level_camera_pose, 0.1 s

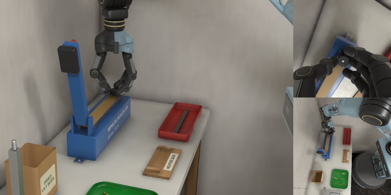R -82 497 1318, 0 100 0, 99 0 15, 23, tips 0 -21 176, 30 12 176, 0 25 180, -30 13 176. Base. Camera 1428, 1 37 93, 100 -3 0
R479624579500600500599500515023t500500500i500500500m500500500r500500500 B500500500

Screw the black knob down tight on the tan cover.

R480625580501600500596499473008t500511496m500485496r500501500
